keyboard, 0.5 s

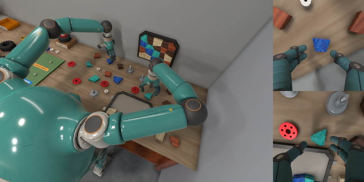R 129 672 475, 0 100 0, 97 0 -23, 57, tips 0 -38 146, 12 36 146, -12 36 146. L -152 671 790, 2 100 0, -51 0 86, 58, tips 0 38 146, 12 -37 147, -12 -37 147. Base. Camera 1610, 6 81 58, 100 -7 0

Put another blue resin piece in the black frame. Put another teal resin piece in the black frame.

R> f23 w2 x6 thumb 0 4 -1 index 0 -2 0 middle 0 -3 0 L> a7 f23 w3 q1 j1 x6 thumb 0 -3 0 index 0 3 0 middle 0 3 0
